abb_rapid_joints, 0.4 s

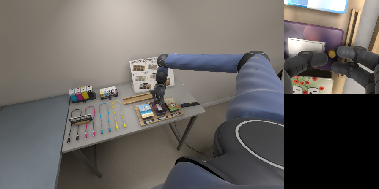R joints 72 71 -85 108 -80 -9 137, 630 -516 921, 1 1 -100, 98 -18 1, 10, tips 0 -18 158, 15 18 160, -15 11 158. Torso joints 817. Base. Head -32 43. Camera 126 -53 1638, 62 -38 -69, -53 -85 0
MoveAbsJ [72.2,70.9,-85.2,108.3,-79.8,-9.4,136.6], vmax, fine, tool0;
g_MoveTo 10.2;
Set_thumb [0.0,-18.2,158.1];
Set_index [15.2,18.1,160.4];
Set_middle [-15.2,11.0,157.6];
Set_torso [817.4];
Set_base [0.0,0.0,0.0];
Set_head [-31.9,43.0];

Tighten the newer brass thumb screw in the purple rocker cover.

MoveAbsJ [74.1,70.4,-87.3,107.6,-79.2,-9.0,91.8], vmax, fine, tool0;
g_MoveTo 12.9;
Set_thumb [0.0,-18.6,158.8];
Set_index [15.2,18.0,159.8];
Set_middle [-15.2,16.1,159.2];
